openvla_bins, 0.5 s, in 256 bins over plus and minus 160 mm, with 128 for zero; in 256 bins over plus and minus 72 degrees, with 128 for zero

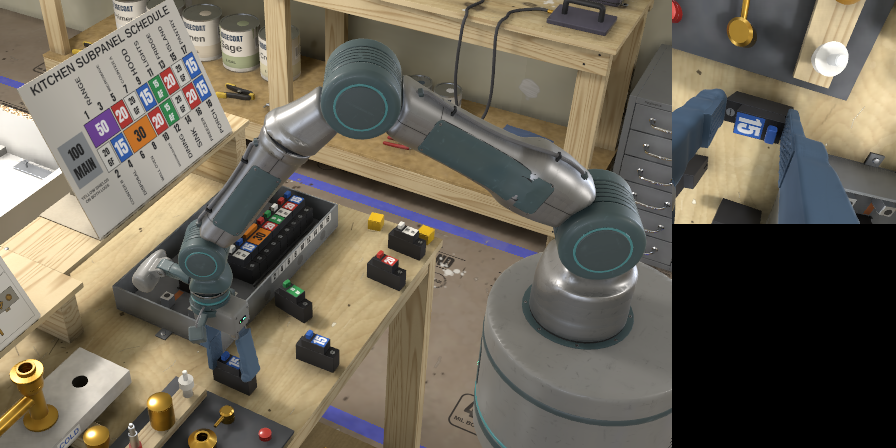R -202 234 1566, 0 79 62, -87 -30 39, 57. Base. Camera 2065, 0 -79 -62

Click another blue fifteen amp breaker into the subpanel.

129 128 128 128 128 128 117 128 128 128
